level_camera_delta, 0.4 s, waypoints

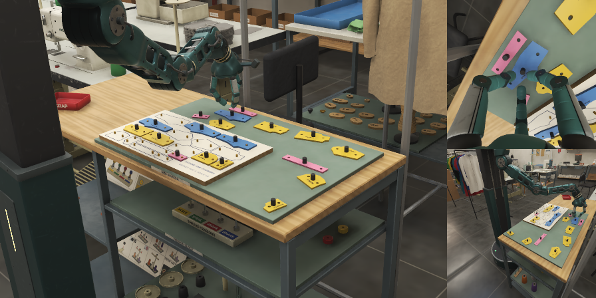R -12 657 1779, 6 99 8, -59 10 -80, 24, tips 0 -20 153, 17 10 153, -18 10 152. Base. Camera 725, -2 42 91, 100 5 0

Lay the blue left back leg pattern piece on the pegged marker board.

R503504501500499500500i500500500m500500500 B500500501
